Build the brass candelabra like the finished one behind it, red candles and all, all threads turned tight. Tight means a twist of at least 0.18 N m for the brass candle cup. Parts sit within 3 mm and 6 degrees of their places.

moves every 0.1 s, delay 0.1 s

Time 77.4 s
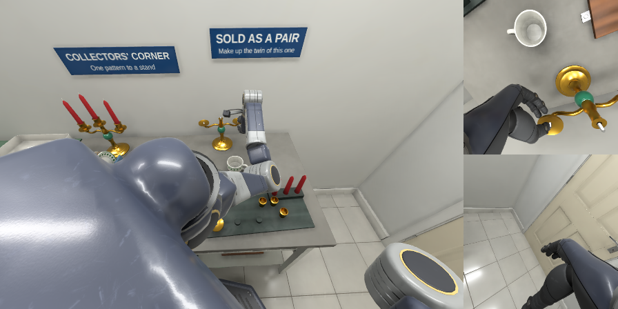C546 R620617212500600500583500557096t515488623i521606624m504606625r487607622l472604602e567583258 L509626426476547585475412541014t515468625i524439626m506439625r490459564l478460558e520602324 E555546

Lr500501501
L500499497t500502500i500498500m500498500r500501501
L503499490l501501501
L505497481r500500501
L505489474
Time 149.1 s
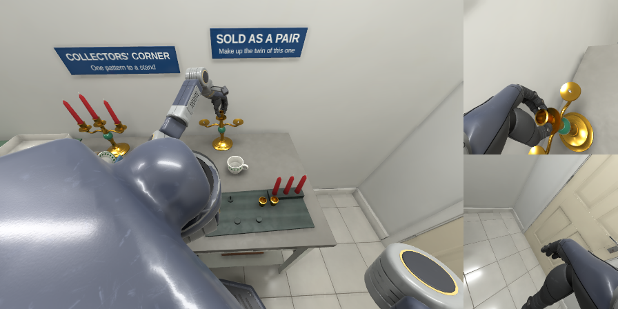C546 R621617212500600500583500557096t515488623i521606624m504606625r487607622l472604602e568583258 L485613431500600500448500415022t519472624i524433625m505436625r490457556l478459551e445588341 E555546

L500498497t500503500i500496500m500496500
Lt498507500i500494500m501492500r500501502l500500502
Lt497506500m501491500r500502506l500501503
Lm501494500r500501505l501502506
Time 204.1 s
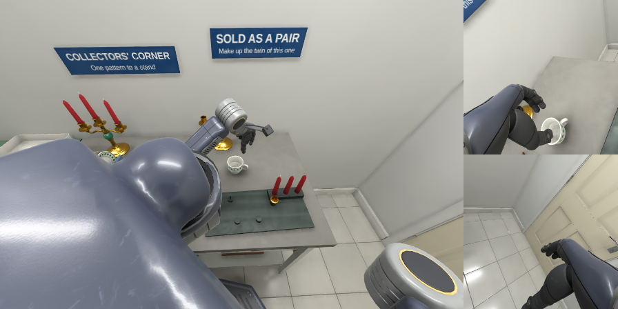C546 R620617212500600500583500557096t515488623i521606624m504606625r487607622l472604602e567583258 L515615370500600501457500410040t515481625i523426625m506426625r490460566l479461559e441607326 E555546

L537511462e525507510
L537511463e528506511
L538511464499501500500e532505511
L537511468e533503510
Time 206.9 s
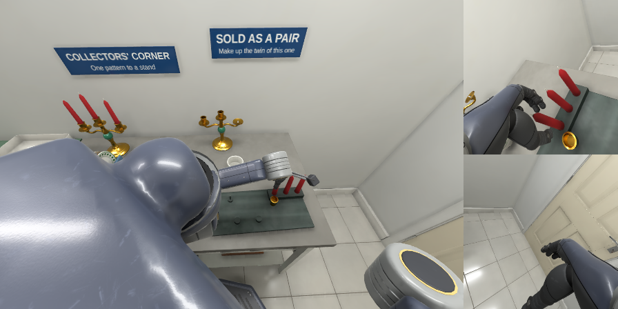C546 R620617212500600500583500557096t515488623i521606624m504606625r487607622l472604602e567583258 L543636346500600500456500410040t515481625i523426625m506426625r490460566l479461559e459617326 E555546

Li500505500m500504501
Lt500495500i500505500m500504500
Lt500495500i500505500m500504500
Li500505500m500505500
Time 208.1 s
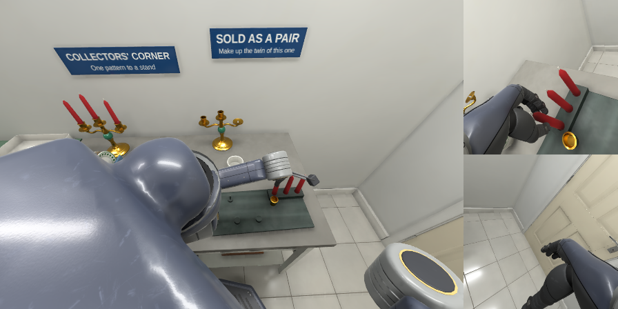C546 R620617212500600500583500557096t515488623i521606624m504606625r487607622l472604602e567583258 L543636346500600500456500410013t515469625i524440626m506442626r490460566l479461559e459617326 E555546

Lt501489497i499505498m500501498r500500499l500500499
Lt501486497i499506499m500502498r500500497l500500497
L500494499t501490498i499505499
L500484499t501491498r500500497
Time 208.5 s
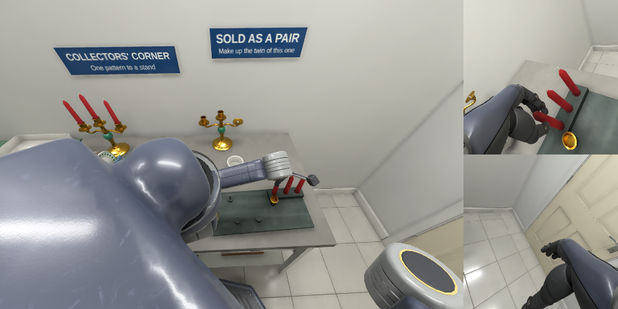C546 R620617212500600500583500557096t515488623i521606624m504606625r487607622l472604602e567583258 L543636346500600500456500410010t515467624i524441625m506442625r490460565l479461558e459617326 E555546

L498476500i499506498m499505498r500500497l501499498
L494473503l501499498
L486474511r500500497l500499498
L474477523e481489505
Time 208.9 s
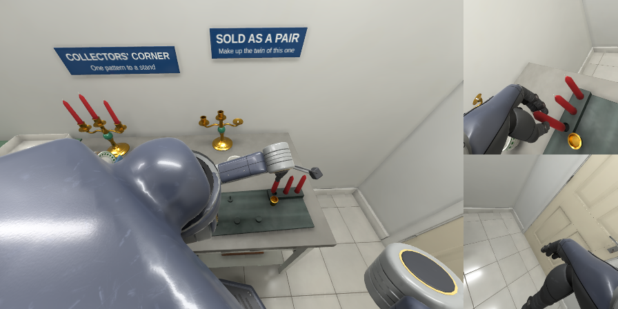C546 R620617212500600500583500557096t515488623i521606624m504606625r487607622l472604602e567583258 L542628346500600500456500410010t515466625i524441626m506442625r490460561l479460555e462614330 E555546

L465480531m500503499r500499497l500500498e471489500
L462480533e471490496
L462480533t501490497r500499498l500499498e474490496
L463480533t501489497i499507498m500504498r500499498l500499498e476489497
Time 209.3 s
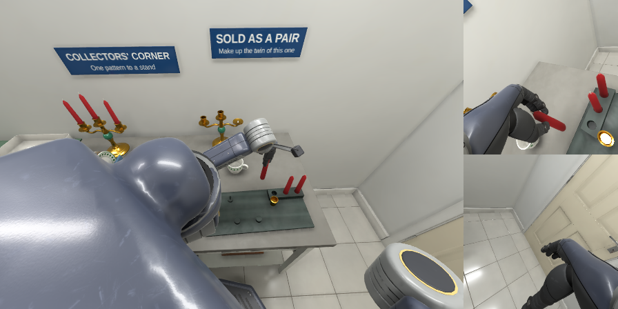C546 R620617212500600500583500556096t515488623i521606624m504606625r487607622l472604602e567583258 L529619359500600500456500410009t515466625i524441626m506442625r490459558l479460553e452610330 E555546

L463480533t501488496i498508497e478488498
L463480534r500499499e481487499
L464480534r499499499e483486501
L464480534e485485502
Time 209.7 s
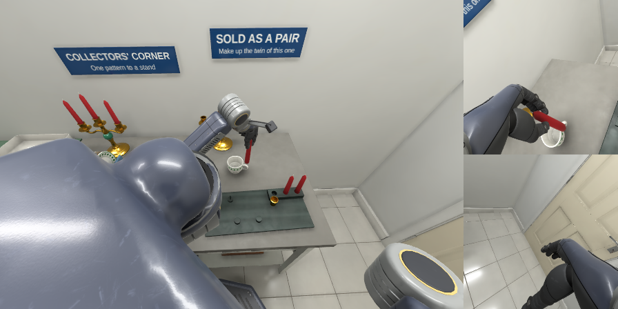C546 R620617212500600500582500557096t515488623i521606624m504606625r487607622l472604602e567583258 L513610374500600500455500410009t514466624i524441626m506443625r490458556l478459551e442605329 E555546

L465479534e488484504
L465479535e490482506
L466479536e491481507
L467479536e493480508
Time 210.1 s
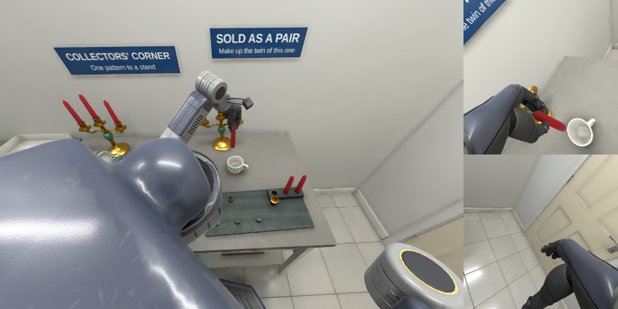C546 R620617212500600500583500557096t515488623i521606624m504606625r487607622l472604602e567583258 L498601390500600500455499411009t514466624i524441626m506443625r490458556l478459551e436597331 E555546

L468479536e496478510
L468479537e498477511
L467481537501502500500e499475512
L467482537501504500500
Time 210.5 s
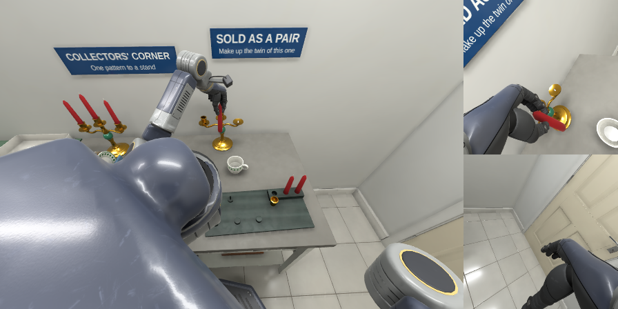C546 R620617212500600500583500557096t515488623i521606624m504606625r487607622l472604602e567583258 L484593407500600499455499410009t514466624i524441626m506443625r490458556l478459551e434588335 E555546

L466486536501507500500
L466490535501511501500
L469496529501513501500
L477501520501514501500t503489497r500499500
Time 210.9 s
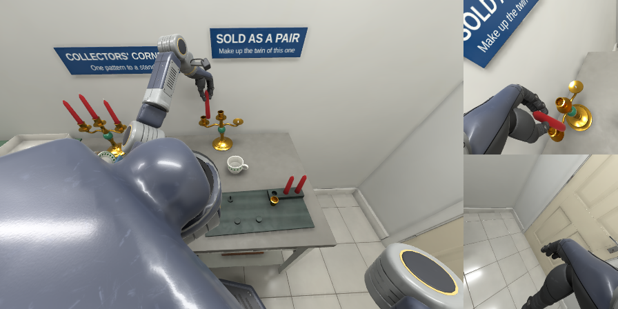C546 R620617212500600500582500557096t515488623i521606624m504606625r487607622l472604602e568583258 L469587424500600500446500416009t514466624i524441626m506443625r490458556l478459551e436576340 E555546

L486503510500510501500
L494501503500504500500
L498499499501501500500t502490498
Lt501492498i499507498m500502499
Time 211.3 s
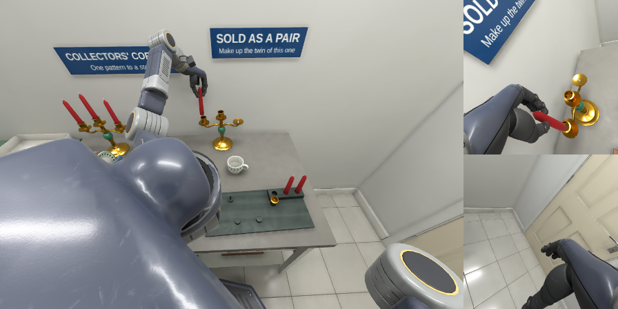C546 R621617212500600500583500557096t515488623i521606624m504606625r487607622l472604602e568583258 L463587430499600500434499425009t515466624i524441626m506443625r490457556l478459551e439570344 E555546

hold
hold
hold
L500499497
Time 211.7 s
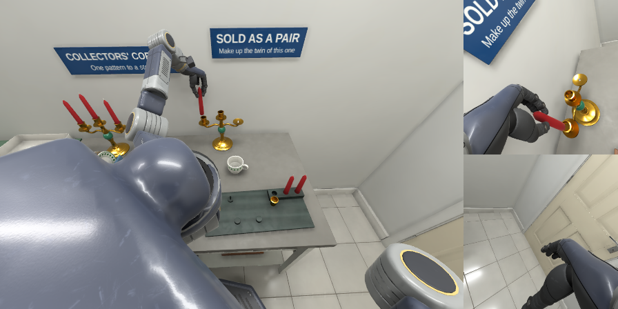C546 R621617212500600500583500557096t515488623i521606624m504606625r487607622l472604602e568583258 L462587430499600500434500425009t515467625i524441626m506443625r490457556l478459551e439570344 E555546

hold
hold
hold
L500504498499500497500
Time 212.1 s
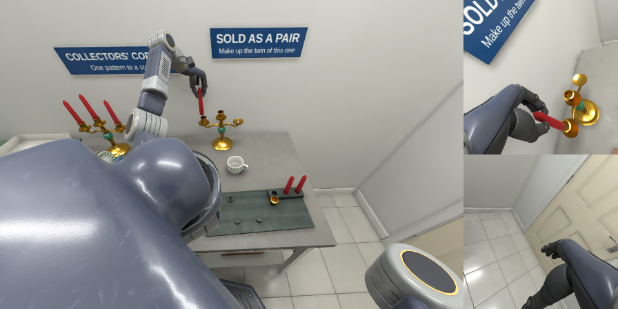C546 R621617212500600500583500557096t515488623i521606624m504606625r487607622l472604602e568583258 L462587430499600500434500425009t514467625i524441626m506443625r490457556l478459551e439571343 E555546

L500510498499500495500
L499511499
L499509499500500499500
L500508498
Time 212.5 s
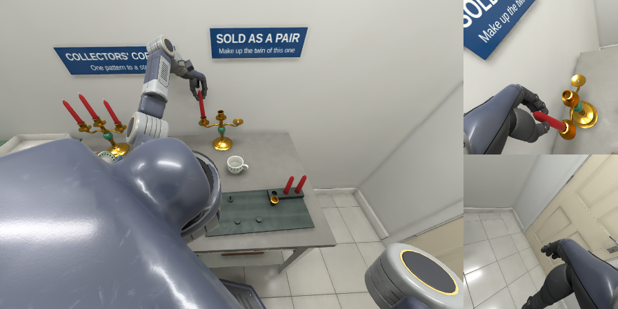C546 R620617212500600500583500557096t515488623i521606624m504606625r487607622l472604602e568583258 L463591430503600499434502425009t514467625i524441626m506443625r490457556l478459551e439573343 E555546

L500508498
L500508498
L500508498
hold
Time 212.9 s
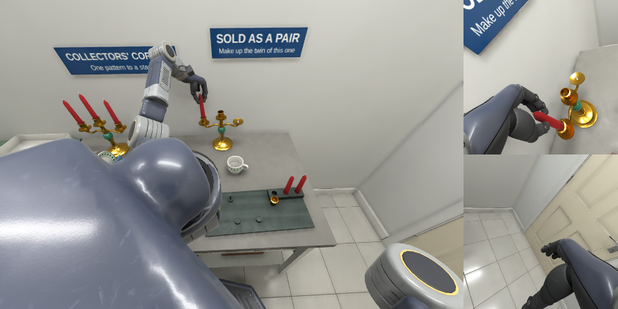C546 R621617212500600500583500557096t515488623i521606624m504606625r487607622l472604602e568583258 L463595430504600499434502425009t514467625i524441626m506443625r490457556l478459551e439576342 E555546

L499500498
hold
L500499498
Lt502493498i499505498m500501499
Lt501498500i500502500m500501500
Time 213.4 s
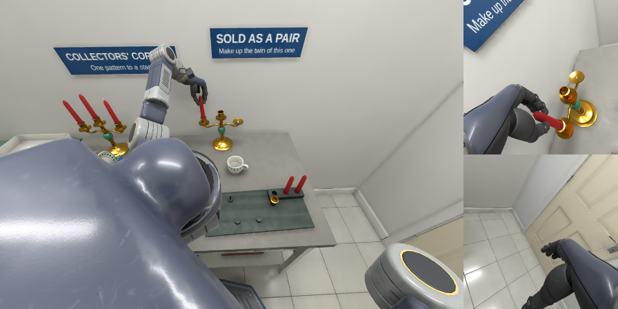C546 R621617212500600500583500557096t515488623i521606624m504606625r487607622l472604602e568583258 L462597430504600499434502425009t514467625i524441626m506443625r490457556l478459551e439577342 E555546

Lt500501500i500499500m500499500
Lt500502500i500498500m500498500
Lt500503500i500497500m500496500
Lt500504500i500496500m500495500
Lt500511499i499488499m500488500r500502503l500501501
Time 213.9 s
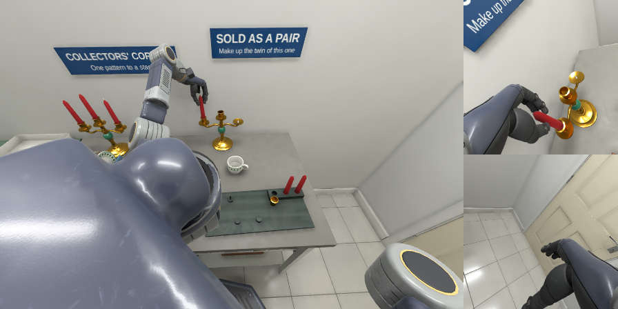C546 R621617212500600500583500557096t515488623i521606624m504606625r487607622l472604602e568583258 L463597430504600499434502425014t514469625i524439626m506440625r490457556l478459551e439577342 E555546

Lm500489500r500503504l501502505
Lr500502506l500501504
Lt501502500i500497500r500501503l500501503
Lr500500502l500500502
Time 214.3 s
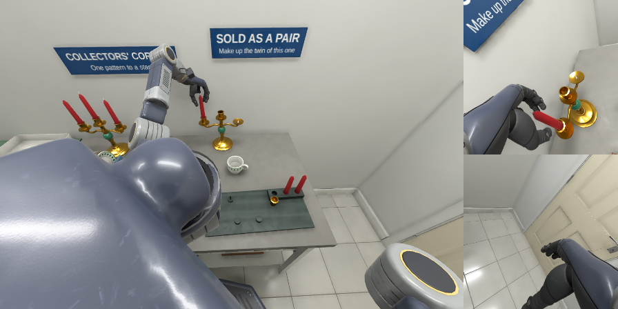C546 R621617212500600500583500557096t515488623i521606624m504606625r487607622l472604602e568583258 L463597430504600499434502425035t514479624i523428625m506429625r490460560l478460555e439577342 E555546

Lr500500502
Lm501500500l501500502
Lr500500502
Lr500500502l500500502
L500497498t500505500i500496500m500495500r500500502l500500502
L499487499i500495500r500500502e499490501
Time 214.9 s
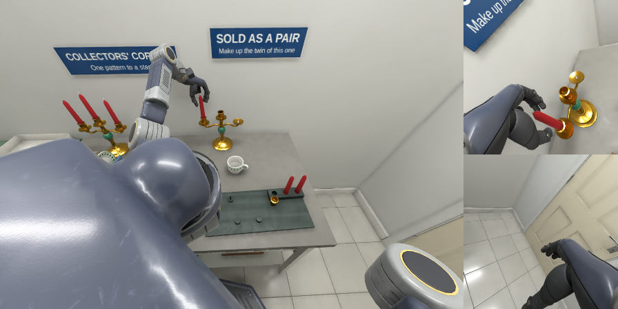C546 R621617212500600500583500557096t515488623i521606624m504606625r487607622l472604602e568583258 L463597430504600499434502425036t515479624i524427625m507428625r490460564l478461558e439577342 E555546

L499476499t500505500e500482505
L502469496500501500500m500498500e501480505
L509469493500504500500
L523487486500508500500
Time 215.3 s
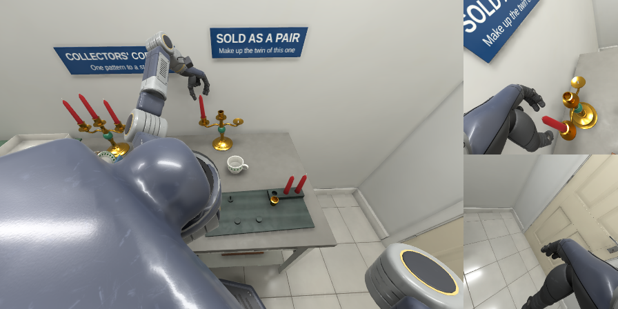C546 R621617212500600500582500557096t515488623i521606624m504606625r487607622l472604602e568583258 L463586429504600499433502426046t515484624i524422625m506423625r490460566l478461559e438571343 E555546

L537508478500513500500
L542519472500516501500
L541521469500516501500
L537522465500515500500e501528491
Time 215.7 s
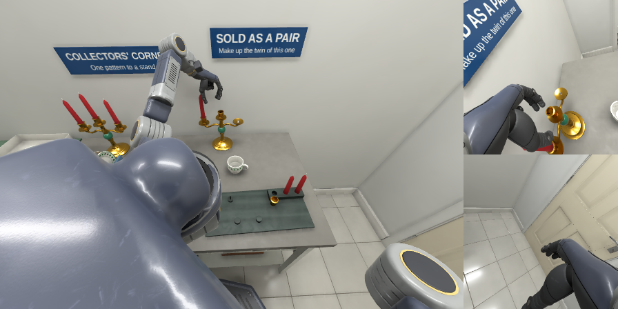C546 R620617212500600500583500556096t515488623i521606624m504606625r487607622l472604602e567583258 L479590419502600499419501441047t515484624i524422625m507422625r490460566l478461559e440576343 E555546

L533522461500515500500e499527489
L529523458500516500500e500528487
L526524456500516500500e501529486
L524524455500515500500e501529484
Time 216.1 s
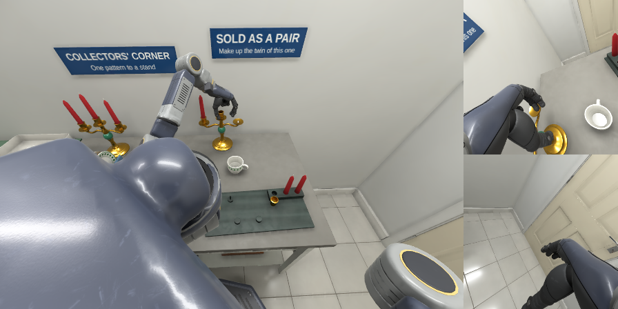C546 R620617212500600500583500556096t515488623i521606624m504606625r487607622l472604602e567583258 L493601403501600499408501461047t515484624i524422625m507422625r490460566l478461559e440589338 E555546

L522524455500514500500e502528483
L521524454500514500500e503527482
L521525455500513500500e504526481
L523526456500512500500e506525481
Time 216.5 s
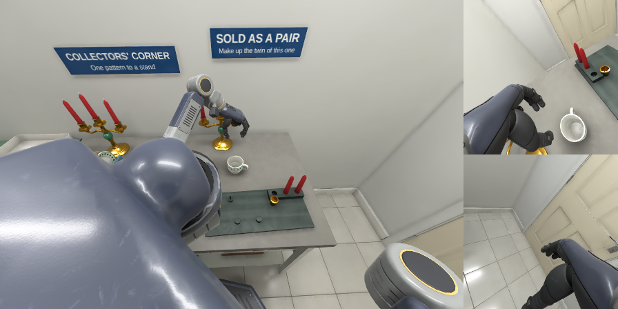C546 R620617212500600500583500556096t515488623i521606624m504606625r487607622l472604602e567583258 L503611383501600500402500482047t515484624i524422625m507422625r490460566l478461559e440601330 E555546

L524525457500511500500e508524481
L526526458500510500500e510523482
L528526459500509500500e512521482
L529526461500508500500e513520482
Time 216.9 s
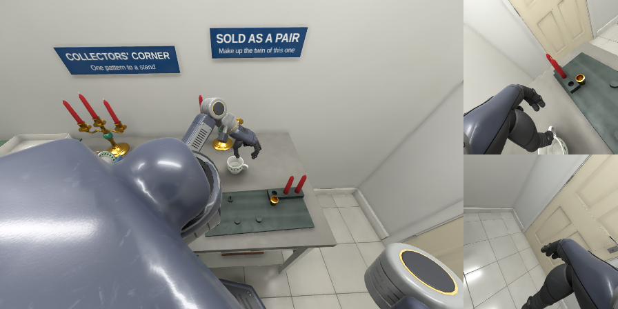C546 R620617212500600500583500557096t515488623i521606624m504606625r487607622l472604602e567583258 L514623365500600500400500498047t515484624i524422625m507422625r490460566l478461559e443612322 E555546

L530527462500508500500e514519482
L532528463500507500500
L533527464500506500500
L533526465500505500500
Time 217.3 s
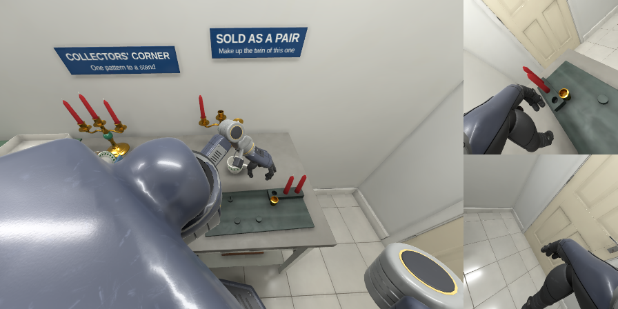C546 R620617212500600500583500556096t515488623i521606624m504606625r487607622l472604602e567583258 L527636349500600500400500509047t515484624i524422625m507422625r490460566l478461559e449621313 E555546

L531525468500504500500
L525520475500503500500
L517514483500502500500e506504494
L509507491
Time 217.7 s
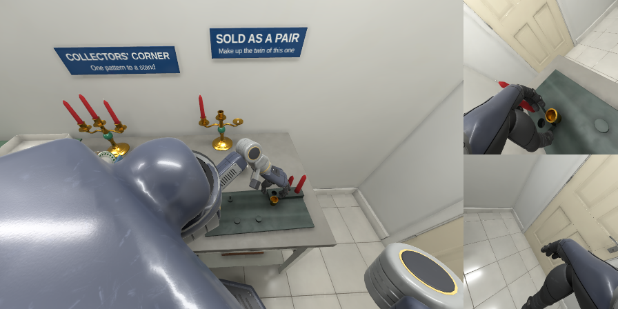C546 R620617212500600500583500556096t515488623i521606624m504606625r487607622l472604602e567583259 L539646337499600500401499515047t515484624i524422625m507422625r490460566l478461559e456627307 E555546

hold
hold
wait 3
L499499500
hold
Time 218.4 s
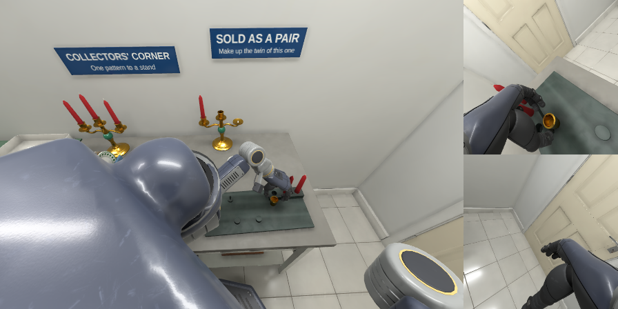C546 R620617212500600500583500557096t515488623i521606624m504606625r487607622l472604602e567583258 L541647336499600500401499515047t515484624i524422625m507422625r490460566l478461559e457627306 E555546

hold
hold
L501508500
L503516500
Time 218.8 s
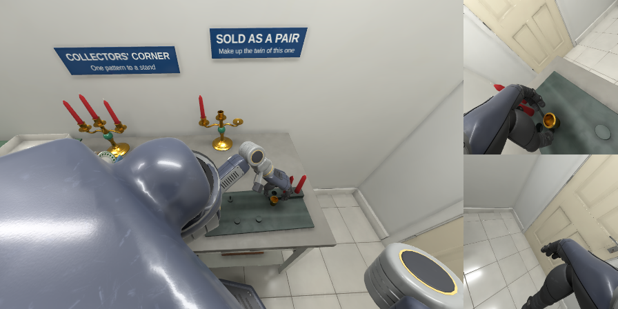C546 R620617212500600500583500557096t515488623i521606624m504606625r487607622l472604602e567583258 L541647336499600500401499515047t515484624i524422625m507422625r490460566l478461559e457627306 E555546

L502518499
L500516499
L499509499
hold
